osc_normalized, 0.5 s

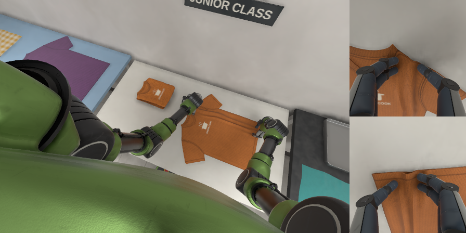R 574 -358 18, 0 0 -100, -100 -1 0, 39, tips 0 -29 146, 12 27 146, -12 27 146. L 571 76 17, 0 0 -100, 100 1 0, 39, tips 0 29 145, 12 -27 146, -12 -27 146. Base. Camera 87 22 931, 38 15 -91, 38 -93 0

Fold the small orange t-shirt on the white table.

[0.000, 0.000, 0.000, 0.000, 0.000, 0.000, 1.00, 0.000, 0.182, -0.063, 0.000, -0.153, -0.050, 0.000, -0.150, -0.049, 0.002, -0.001, -0.002, 0.000, 0.000, 0.000, 1.00, 0.000, -0.179, -0.061, 0.000, 0.154, -0.040, 0.000, 0.155, -0.040, 0.000, 0.000, 0.000]
